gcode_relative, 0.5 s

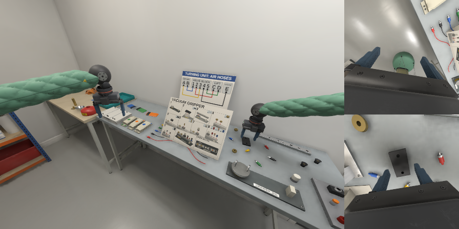R 663 -631 45, 0 0 -100, -54 -84 0, 66. L 743 218 260, 0 0 -100, 0 -100 0, 110. Base. Camera 151 -18 573, 86 -14 -50, -16 -99 0

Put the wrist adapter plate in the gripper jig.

T1 G91 G1 X0.3 Y0.1 Z-4.5 A0.1 B-0.3 C0.1 S65.9
